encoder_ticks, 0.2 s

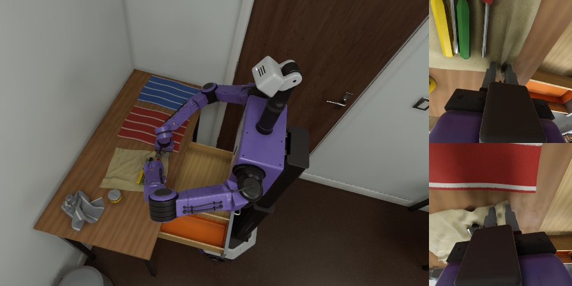R joints 59 24 96 88 32 98 -66, 475 -50 132, 0 0 -100, -99 -17 0, 23. L joints 100 30 44 102 -74 -57 -3, 452 155 132, 0 0 -100, -100 -9 0, 22. Torso joints 845. Base. Camera 215 655 1365, 1 -58 -82, -97 -21 14
2720,2318,3140,3044,2411,3168,1300,23,3181,2394,2550,3204,1206,1404,2018,22,845,0,0,2048

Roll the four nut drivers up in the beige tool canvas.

2718,2317,3139,3038,2411,3164,1299,19,3175,2391,2552,3192,1210,1405,2008,18,845,0,0,2048
